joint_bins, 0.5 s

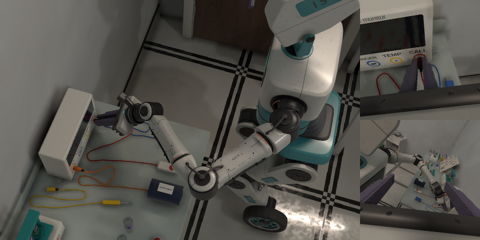R joints 81 31 -14 109 -58 88 -16, 307 -53 454, -8 94 -33, 95 17 26, 128. L joints 80 54 -87 100 -137 55 60, 661 276 52, 75 -1 -66, -1 -100 0, 13. Torso joints 274. Base. Camera 192 1083 1779, 10 -45 -88, -96 -27 3

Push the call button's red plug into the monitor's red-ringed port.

128 128 128 128 128 128 128 255 127 128 129 128 128 129 128 0 128 128 128 128
